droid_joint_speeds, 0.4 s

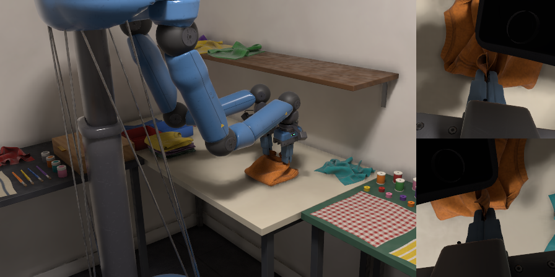R joints -17 16 90 6 -102 -84, 521 -58 84, 4 12 -99, 97 21 6, 4. L joints -21 13 95 3 -102 -55, 498 42 85, 8 -9 -99, -97 -22 -6, 5. Torso joints 686. Base. Camera -340 -1443 766, 35 87 -34, 92 -39 -5

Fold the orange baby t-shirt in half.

[0.02, 0.48, -0.92, 0.02, 0.01, -0.06, 1.00, 0.19, 0.39, -0.76, 0.24, -0.02, -0.17, 0.93, 0.000, 0.000, 0.000, 0.000]
